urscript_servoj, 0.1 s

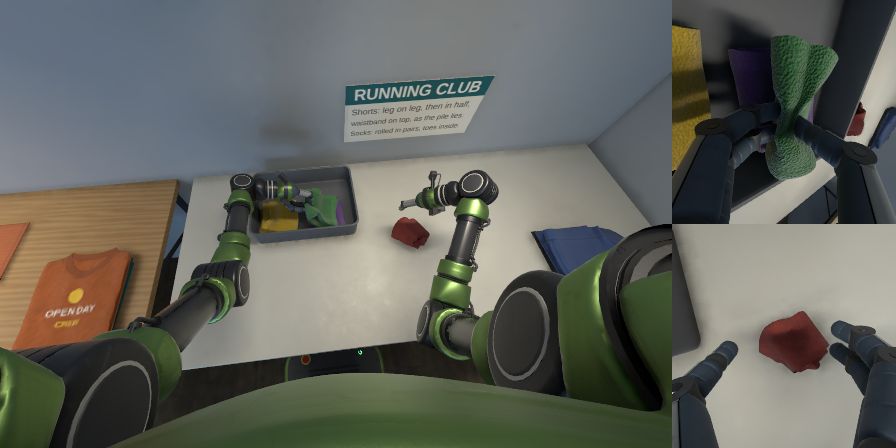R joints 26 6 107 48 -105 78, 530 -331 957, 35 0 -94, -10 -99 -4, 89, tips 0 -54 145, 12 52 147, -12 52 147. L joints 1 27 54 78 -86 81, 626 34 893, 3 -60 -80, 4 -79 61, 4, tips 0 12 143, 12 -10 144, -12 -10 144. Torso joints 699. Base. Camera 100 -8 1687, 48 -5 -88, -11 -99 0
servoj([0.4610, 0.0975, 1.8589, 0.8391, -1.8241, 1.3647]) # right
rq_move(75) # right
set_thumb([0.000, -0.054, 0.145]) # right
set_index([0.012, 0.052, 0.147]) # right
set_middle([-0.012, 0.052, 0.147]) # right
servoj([0.0093, 0.4677, 0.9340, 1.3587, -1.4952, 1.4108]) # left
rq_move(246) # left
set_thumb([0.000, 0.012, 0.143]) # left
set_index([0.012, -0.010, 0.144]) # left
set_middle([-0.012, -0.010, 0.144]) # left
set_torso([0.699])
set_base([0.000, 0.000, 0.0000])

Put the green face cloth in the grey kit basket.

rq_move(74) # right
set_index([0.012, 0.053, 0.147]) # right
servoj([0.0444, 0.4924, 0.8376, 1.3796, -1.5194, 1.3298]) # left
rq_move(255) # left
set_thumb([0.000, -0.013, 0.128]) # left
set_index([0.012, 0.010, 0.135]) # left
set_middle([-0.012, 0.009, 0.135]) # left
set_base([0.000, 0.000, -0.0001])
